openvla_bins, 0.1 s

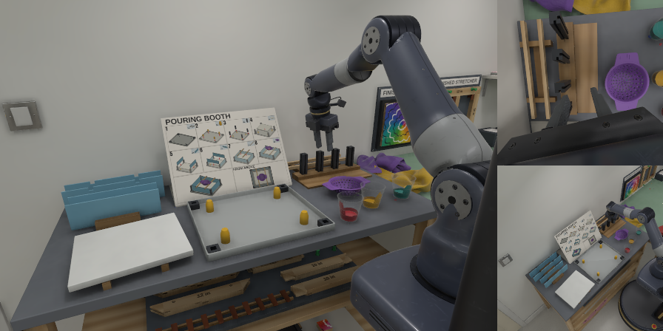R 274 -71 1078, 22 87 45, 56 27 -78, 42. Base. Camera 443, -4 -94 -34

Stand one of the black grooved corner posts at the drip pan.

140 123 141 127 140 133 97 128 128 128
